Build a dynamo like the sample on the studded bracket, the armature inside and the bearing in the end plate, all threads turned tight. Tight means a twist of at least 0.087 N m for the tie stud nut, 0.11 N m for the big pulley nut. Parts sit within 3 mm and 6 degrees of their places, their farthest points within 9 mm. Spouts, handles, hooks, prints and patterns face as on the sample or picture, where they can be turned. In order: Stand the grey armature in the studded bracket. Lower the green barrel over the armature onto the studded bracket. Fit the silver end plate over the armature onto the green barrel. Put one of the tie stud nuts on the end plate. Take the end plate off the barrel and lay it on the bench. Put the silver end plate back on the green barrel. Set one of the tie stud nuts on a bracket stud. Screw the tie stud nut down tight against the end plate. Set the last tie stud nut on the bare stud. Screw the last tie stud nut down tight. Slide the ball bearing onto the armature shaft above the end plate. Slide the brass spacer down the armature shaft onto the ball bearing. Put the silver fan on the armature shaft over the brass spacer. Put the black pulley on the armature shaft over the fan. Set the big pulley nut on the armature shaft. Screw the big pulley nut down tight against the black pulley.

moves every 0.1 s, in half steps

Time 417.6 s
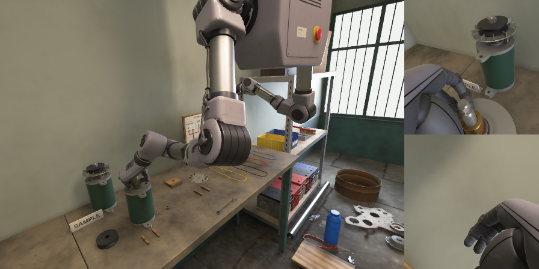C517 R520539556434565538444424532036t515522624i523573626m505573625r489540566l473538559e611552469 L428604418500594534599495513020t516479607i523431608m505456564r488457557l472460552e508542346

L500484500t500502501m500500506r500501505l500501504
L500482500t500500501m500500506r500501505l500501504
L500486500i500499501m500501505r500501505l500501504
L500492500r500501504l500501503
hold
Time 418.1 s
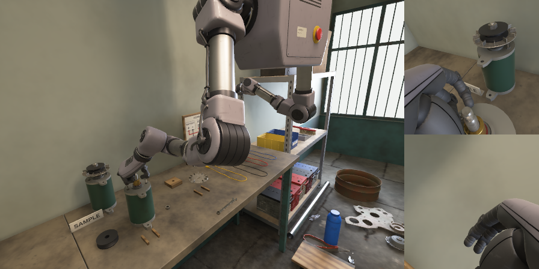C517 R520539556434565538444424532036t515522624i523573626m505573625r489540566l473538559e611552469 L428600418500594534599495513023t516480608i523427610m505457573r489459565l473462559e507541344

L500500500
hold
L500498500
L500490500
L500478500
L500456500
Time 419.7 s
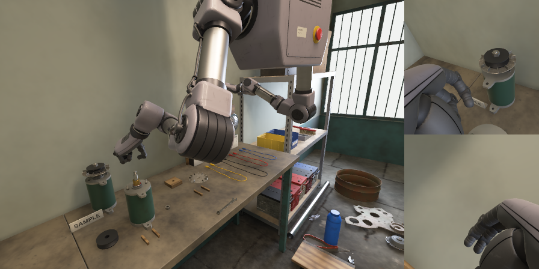C517 R520539556434565538444424532036t515522624i523573626m505573625r489540566l473538559e611552469 L428580418500594534599495513023t516480608i523427610m505457574r489460566l473462559e498534335

Rt500496501i500505501m500496498
Rt500486502i501515502m500483487
Rt500475500i502525500m500476471
Rt500473498i502525498m500477457
Rt501480497i502517497m500488468
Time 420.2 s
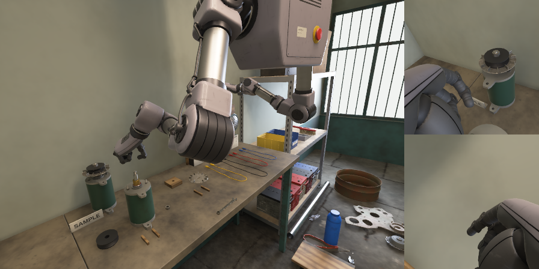C517 R520539556434565538444424532059t515498625i525598626m505547594r489540566l473538559e611552469 L428580418500594534599495513023t516480608i523427610m505457574r489460566l473462559e498534335

Ri501507498m500499483
Rm500500492
hold
hold
Lt500502504i500497505
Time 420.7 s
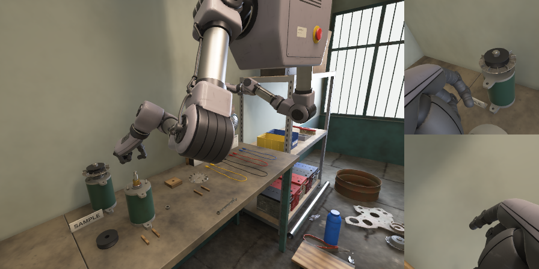C517 R520539556434565538444424532071t515488623i526605625m505544574r489540566l473538559e611552469 L428580418500594534599495513023t516480608i523427610m505457574r489460566l473462559e498534335

Lt500510512i501487513
Lt500522515i502476514
Lt500526510i502477509
Lt500521503i502484502
Li501493499
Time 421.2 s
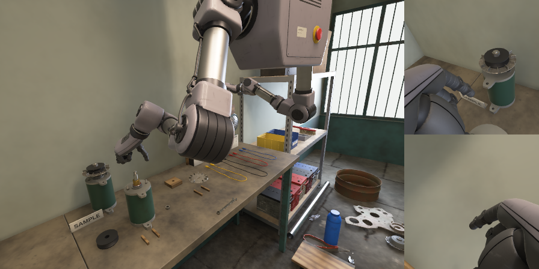C517 R520539556434565538444424532071t515488623i526605625m505544574r489540566l473538559e611552469 L428580418500594534599495513065t515508624i526397625m505457574r489460566l473462559e498534335

hold
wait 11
Rt499503501i499493501 Lt500493501i500503500
Rt500506501i499490501 Lt500490501i500507500
Rt500509501i499488501 Lt500488501i499509500
Rt500510500i499489500 Lt499489500i499508499
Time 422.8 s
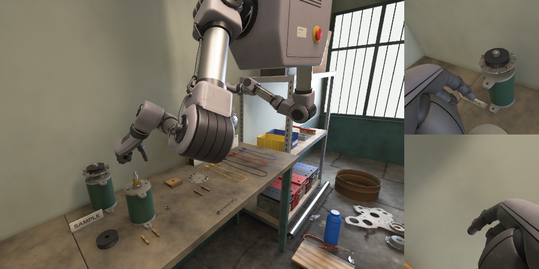C517 R520539556434565538444424532057t515496624i525593626m505544574r489540566l473538559e611552469 L428580418500594534599495513053t515500624i525406626m505457574r489460566l473462559e498534335

Rt500510500i499489500 Lt499489500i499508499
Rt500510500i499490500 Lt500489500i499509500
Rt500511500i499490500 Lt500489500i499510500
Rt500511500i499490500 Lt500489500i499510500
Rt500511500i499489500 Lt500490500i499510500
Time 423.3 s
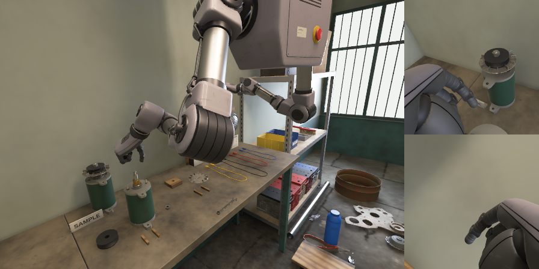C517 R520539556434565538444424532032t515512624i523576626m505544574r489540566l473538559e611552469 L428580418500594534599495513029t515483624i523421626m505457574r489460566l473462559e498534335

Rt500510500i500495500 Lt500492500i499510500
Rt500508500i500495500 Lt500503500i500502500
Rt500499500i500495499 Lt500496499i499508499m500500499r500500499l500500499
Rt501515497i499480494m500500498r500500498l500500499 Lt501500500i500502500m500500501r500500501l500500501
Rt500501500i500499500m500500501r500499500l500500501 Lt500496500i499503500l500500501
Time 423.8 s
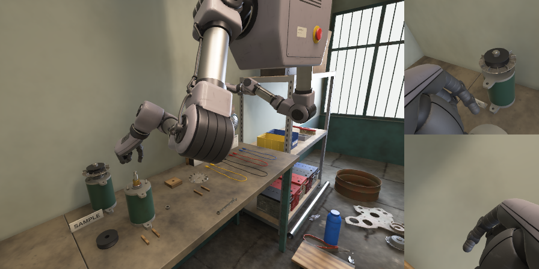C517 R520539556434565538444424532011t516526623i522559623m505544573r489540565l473538559e611552469 L428580418500594534599495513020t515479624i523430625m505457574r489460566l473462559e498534335

Rt499500500i500504501m500500501r500500501l500500501 Lt501495499i500504499m500499500r500501500l500501500
Rt499497501i501510503r500500501 Lt499500500i500501500m500499500
Lt500499500i500501500
Lt500493499i499506499m500500499r500499499l500499499
Lt500499500i500500501m500501500r500499500l500499501
